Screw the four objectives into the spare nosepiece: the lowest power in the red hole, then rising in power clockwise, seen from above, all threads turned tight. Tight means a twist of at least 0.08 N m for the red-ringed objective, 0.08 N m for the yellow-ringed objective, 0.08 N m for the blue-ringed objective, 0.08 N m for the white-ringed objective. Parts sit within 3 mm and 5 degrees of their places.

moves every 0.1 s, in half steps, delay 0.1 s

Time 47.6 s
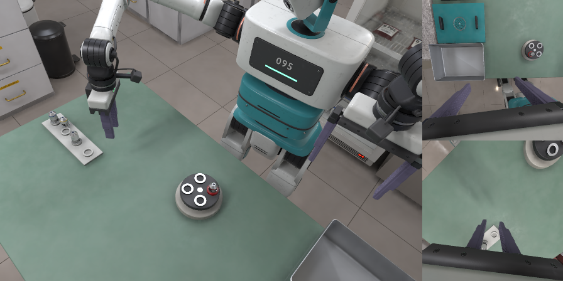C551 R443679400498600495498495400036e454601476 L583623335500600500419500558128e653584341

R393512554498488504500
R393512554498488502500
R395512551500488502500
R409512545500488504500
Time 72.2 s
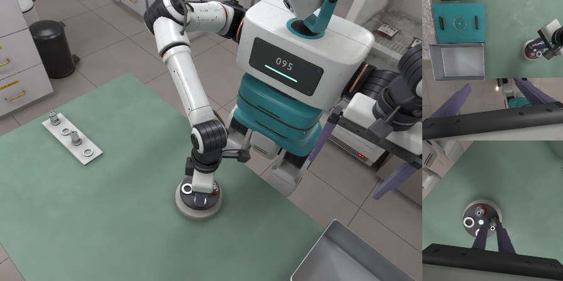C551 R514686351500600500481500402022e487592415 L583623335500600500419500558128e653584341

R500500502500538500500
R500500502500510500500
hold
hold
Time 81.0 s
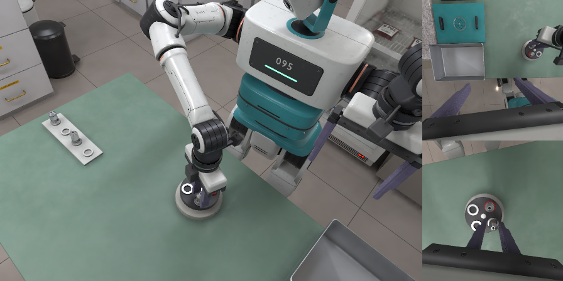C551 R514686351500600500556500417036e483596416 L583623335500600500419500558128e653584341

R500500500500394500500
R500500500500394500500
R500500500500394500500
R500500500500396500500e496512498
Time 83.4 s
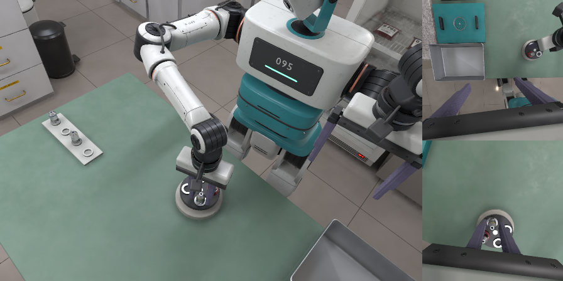C551 R514686351500600500407500538036e477611416 L583623335500600500419500558128e653584341

hold
hold
R498500500500508502500
R498500500500544502500e504490498
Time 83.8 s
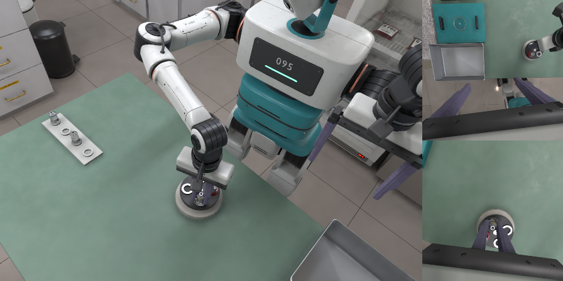C551 R514686351501600500407501538022e477611416 L583623335500600500419500558128e653584341

R498500500500584500500
R498500500500602500500
R496500500500606500500
R496500500500608500500e506484498
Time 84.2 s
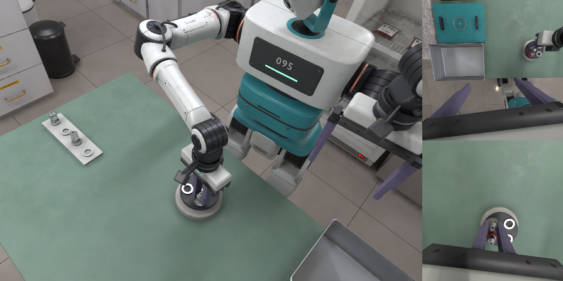C551 R514686351500600500440500580022e478610416 L583623335500600500419500558128e653584341

R496500502502608500500
R496500502500606500500
R496500502500606500500
R496500502500606500500
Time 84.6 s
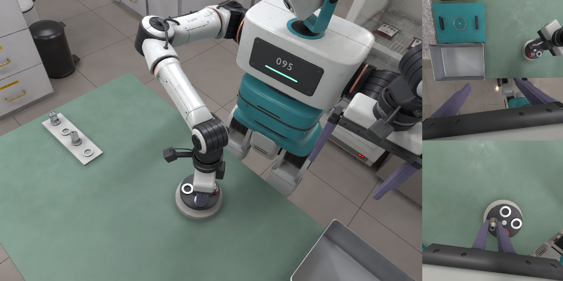C551 R515686350500600499517501599022e478607416 L584623335500600500419500558128e653584341

R496500502500606500500
R496500504500608500500e506480500
R496500504500608500500
R498500504500606500500
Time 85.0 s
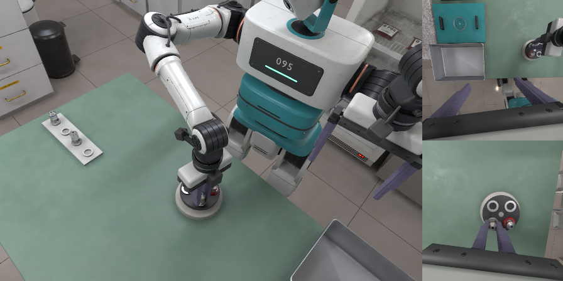C551 R514686350500600500584500555022e480604416 L583623335500600500419500558128e652584341

R498500504500606500500
R498500504500606500500
R498500504500606500500e508480502
R498500504500606500500
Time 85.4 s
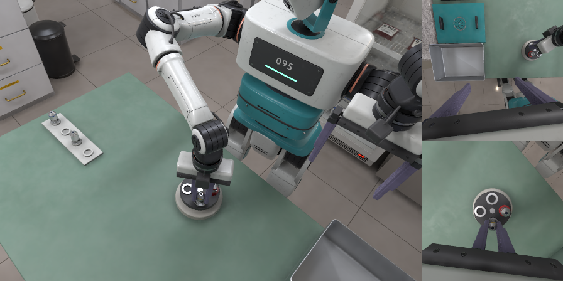C551 R514686350500600500597500477022e481601416 L583623335500600500419500558128e653584341

R498500504500606500500
R500500504500606500500
R500500504500606500500
R500500504500606500500e516474500
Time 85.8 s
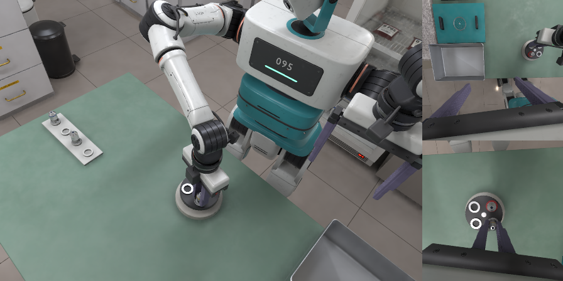C551 R514686350500600500541500409022e484596415 L583623335500600500419500558128e652584341

R500500502500606500500
R500500502500608500500
R500500502500600500500
R500500502500562500500
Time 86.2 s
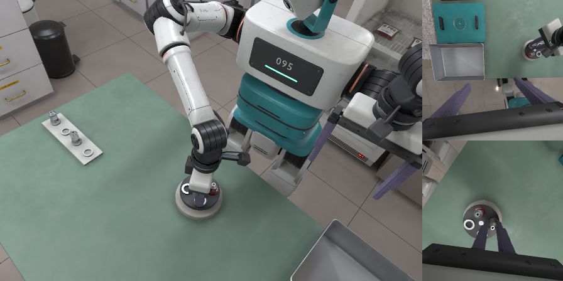C551 R514686351500600500471500404023e487592415 L583623335500600500419500558128e652584341

R500500502500524500500
hold
hold
R500500500500502500514
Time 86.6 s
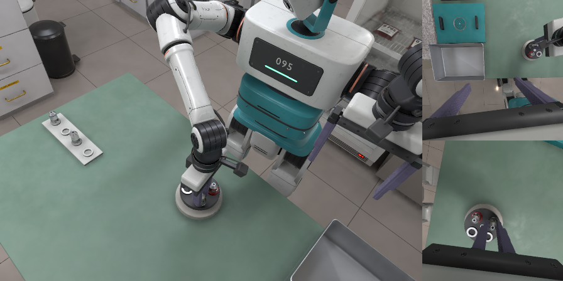C551 R514686351500600500446500416022e488590415 L583623335500600500419500558128e652584341

hold
hold
hold
R500496500500498500500
R500484500500492500500
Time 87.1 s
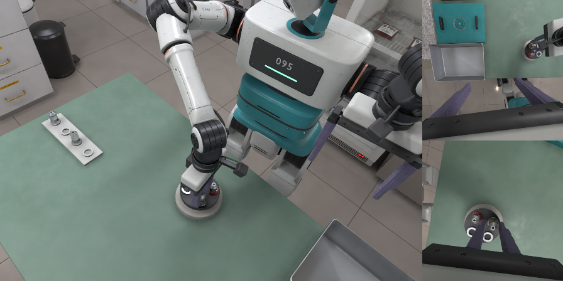C551 R514686351500600500446500416036e488590415 L583623335500600500419500558128e652584341

R500470500500486500500
R498450500500480500500
R492436504500476500500
R460442525500474500500
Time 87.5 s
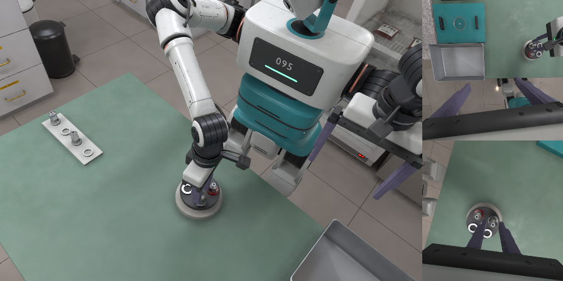C551 R514680351500600500455500411036e488588417 L583623335500600500419500558128e653584341

R425462547500474500500
R407484557500474500500
R401502557502474500500
R401510557502474500500
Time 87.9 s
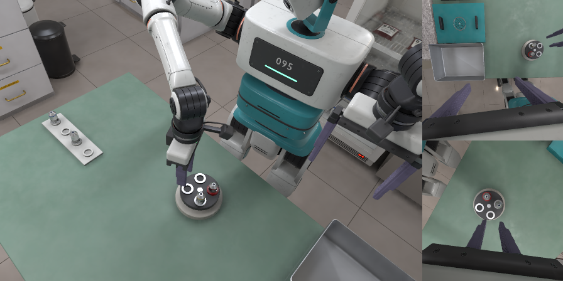C551 R500671359500600499474499403036e477584429 L583623335500600500419500558128e653584341

R401514559502474500500
R401514559502474500500
R401512559500474500500e463514567
R403512559500474502500e465522566
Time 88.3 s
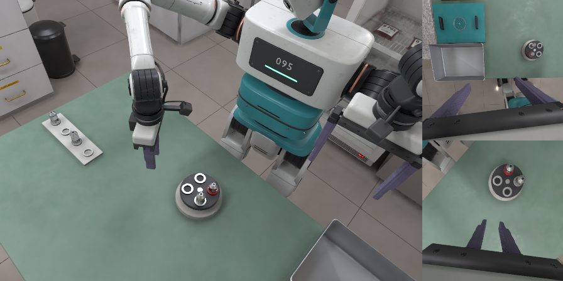C551 R477673372500600500494500400036e465588445 L583623335500600500419500558128e653584341

R403510557500474502500e463538567
R401512559502474500500e469540560
R399512557502474502500e479530556
R401512557500474502500e485524550
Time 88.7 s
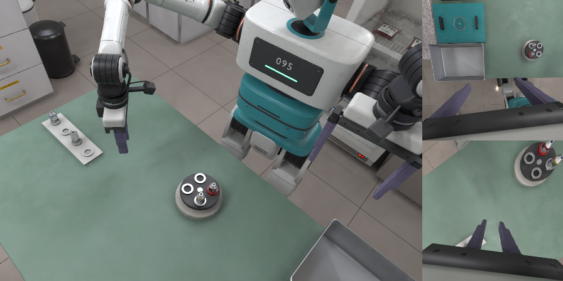C551 R455676385501600500514500401036e457595460 L583623335500600500419500558128e653584341

R403512559500474500500
R401512559500474502500
R401512557500474502500e488536532
R401512557500474502500
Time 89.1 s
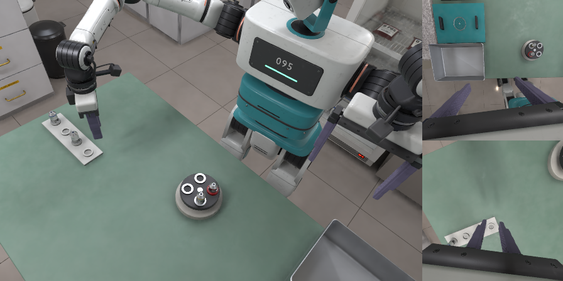C551 R430679400500600499536499407036e453604472 L583623335500600500419500558128e653584341

R401514559502474502500
R401512557500472502500
R405512555500472500500
R417510549500474502500
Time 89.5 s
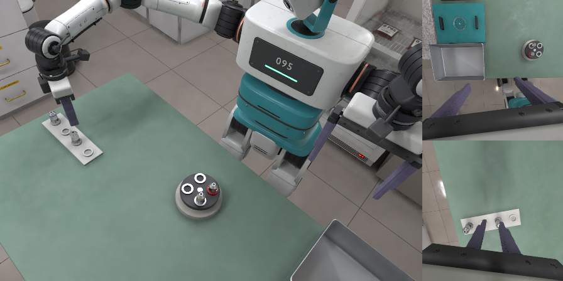C551 R410681411500600500553500415036e452608474 L583623335500600500419500558128e653584341

R433506539500474502500
R448504527500476502500
R462504519500480502500
R476504512500486502500
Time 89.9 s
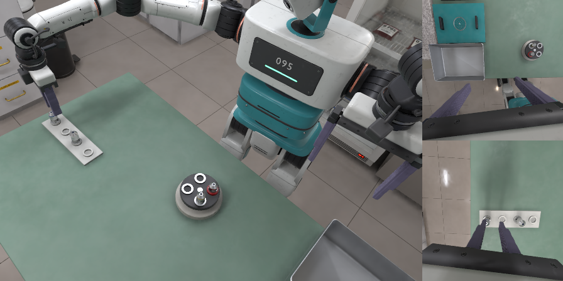C551 R394683421501600499569499428036e452612468 L583623335500600500419500558128e653584341

R486502506500492502500
R492500504
hold
hold
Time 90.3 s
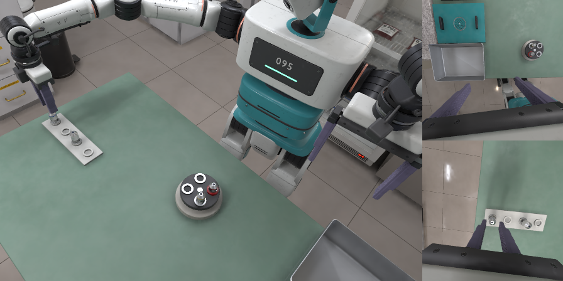C551 R391684423500600499573500432036e452613467 L583623335500600500419500558128e653584341

hold
hold
R498516498
R496532498
R498544498
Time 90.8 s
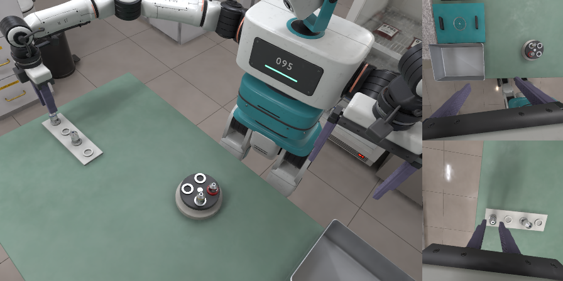C551 R391685423500600500573500432036e452613467 L583623335500600500419500558128e653584341

R500550498
R500544498
R500530498
R498518500
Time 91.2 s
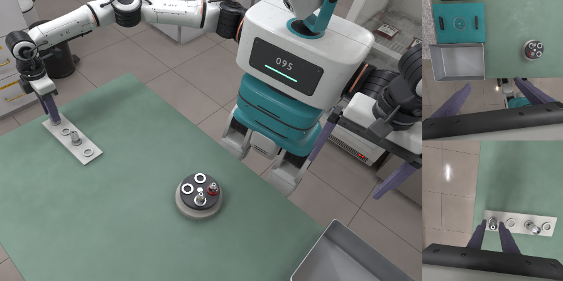C551 R390695423500600500573500432036e451618466 L583623335500600500419500558128e653584341

R500512500
hold
hold
hold
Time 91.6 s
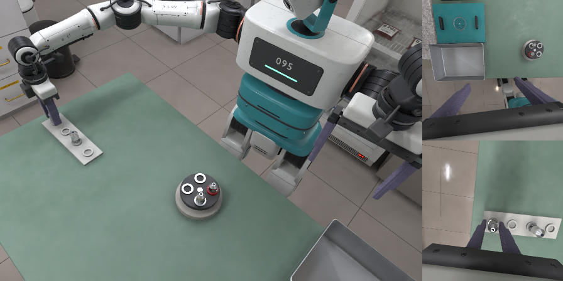C551 R390698422500600500573500432036e451619465 L583623335500600500419500558128e653584341

R498500502502500500464
hold
hold
hold
hold
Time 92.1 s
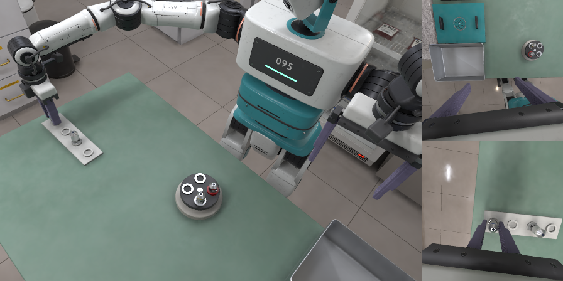C551 R390698422500600500573500432024e451619465 L583623335500600500419500558128e653584341

R500500500
R500494500500490500500
R500482500500474500500
R502464500500452500500
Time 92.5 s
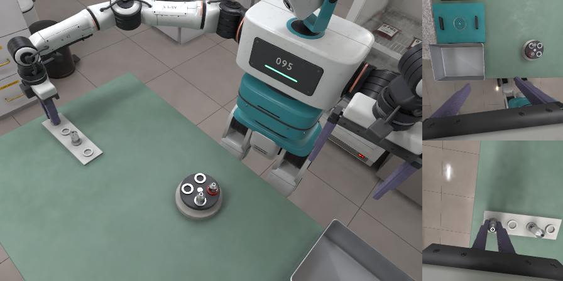C551 R390697422500600500575500434022e451619465 L583623335500600500419500558128e653584341

R504448498500430500500
R520440490500418500500e500468516
R548444473500414500500e502460530
R575456459500414498500
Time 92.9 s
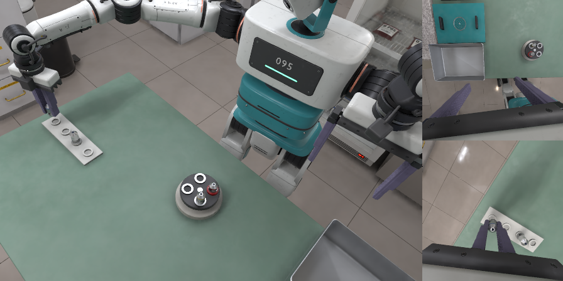C551 R392687421499600500597501478022e452614468 L583623335500600500419500558128e653584341

R595470449500414498500
R603482443500414498500
R607486440500414498500
R607488438500414498500
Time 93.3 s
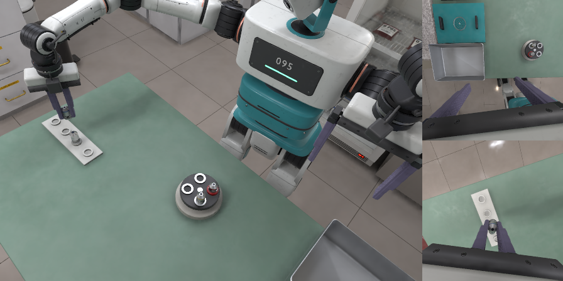C551 R412680411499600500590501544022e452609474 L583623335500600500419500558128e653584341

R607488438500414498500e504482480
R607488438500414498500e504482468
R609488438502414498500
R607488440502414498500
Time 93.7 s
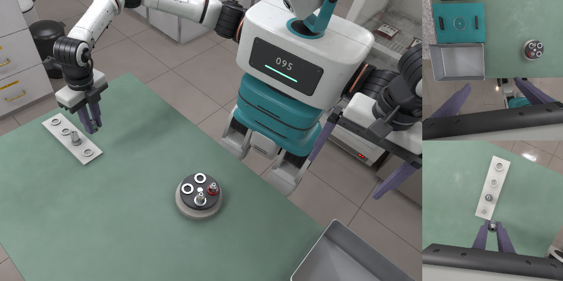C551 R436677397499600500543501590022e453605471 L583623335500600500419500558128e652584341

R607488440500416498500
R607488440500416498500
R605488441500414498500e517484436
R605488439500414498500e521486434
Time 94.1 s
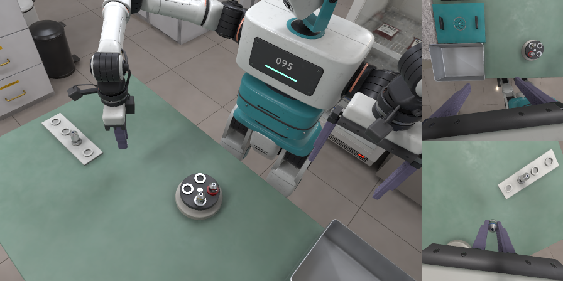C551 R463674382500600501470499595022e456602455 L583623335500600500419500558128e652584341

R605488439498414500500e525490428
R607488440498414500500e531492424
R607488440500414498500e539494421
R597490447500414498500
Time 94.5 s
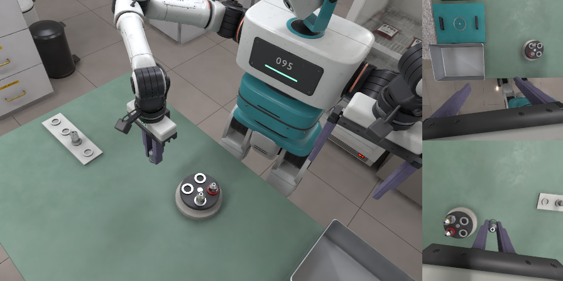C551 R484672371499600500422499562022e461601442 L583623335500600500419500558128e653584341

R579492453500414500500
R558502465498420500500
R538518479498430498500
R520522490500446498500
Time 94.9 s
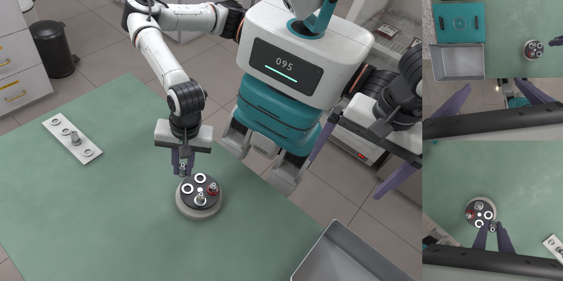C551 R503671360500600500400500495022e470603427 L583623335500600500419500558128e652584341

R506518496500464500500
R500510498498480500500
R500504500
hold
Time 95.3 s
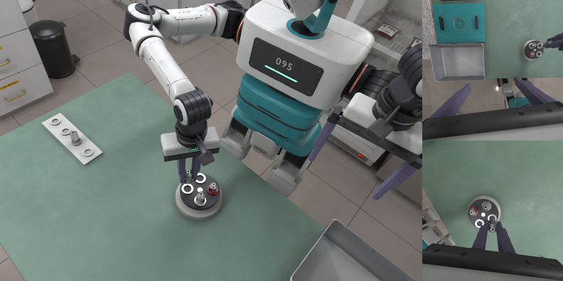C551 R505675359500600500404500472022e470605426 L583623335500600500419500558128e652584341

R500500500
hold
hold
R500512502
R500526504
